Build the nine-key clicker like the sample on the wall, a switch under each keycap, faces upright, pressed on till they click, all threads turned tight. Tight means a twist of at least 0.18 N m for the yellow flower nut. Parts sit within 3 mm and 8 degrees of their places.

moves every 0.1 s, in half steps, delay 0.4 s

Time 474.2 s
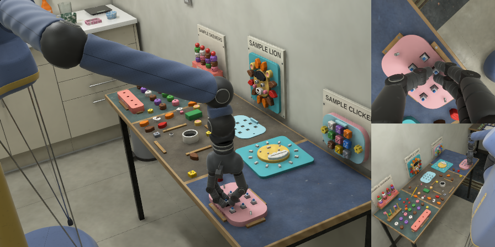C527 R507722556500600500406500534001t500488677i515512679m485511678e411582546

Rt500502499i500498499m500499500
Rt500499500i500501500m500501500
Rt500498500i500502500m500502500
Rt500496500i500504500m500503500
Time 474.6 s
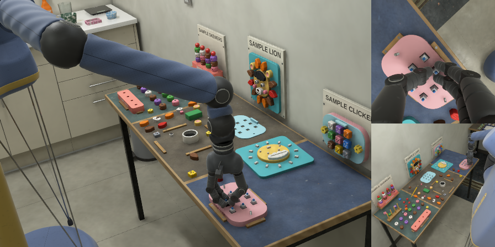C527 R507722556500600500406500534001t500488677i515512679m485511677e411582546

Rt500495500i500505500m500504500
Rt500493500i500506500m500506500
Rm500504500
Rt500494501i500505500m500501500
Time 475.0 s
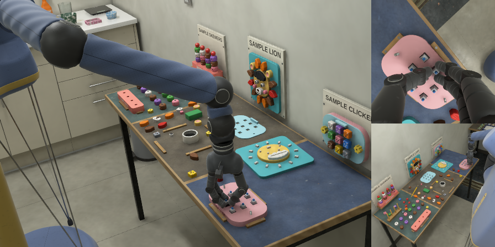C527 R507722556500600500406500534004t500486676i515513678m485514678e411582546

hold
R497496503t500500501i500499500
R499488502t500504499i500495499m500497499e506508505
R499478502t500508497i500493498m500495498
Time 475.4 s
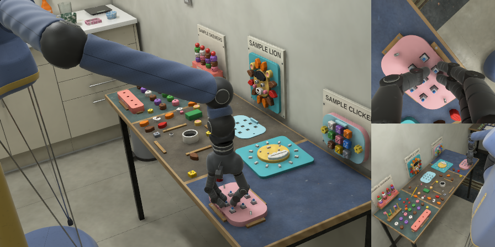C527 R507722556500600500406500534013t500482676i515517678m485518678e411582546

R496466502i500494499
R495456503t500497501i500502501m500502501
R492454519500496500500t500494503m500504502
R490458541500488500500
